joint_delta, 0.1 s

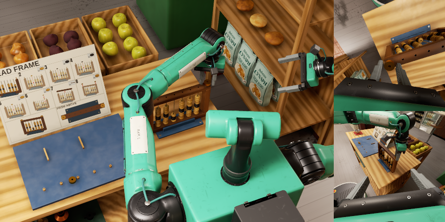R joints 15 56 38 128 -70 93 -28, 413 -375 359, 51 70 -50, 86 -45 25, 110. L joints 94 -13 -84 56 -90 96 -139, 613 -195 202, 0 0 -100, 46 89 0, 35. Torso joints 583. Base. Camera -590 475 1588, 61 -25 -75, -36 -93 2

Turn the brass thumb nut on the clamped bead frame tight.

L501503498505503497773500 B500500500
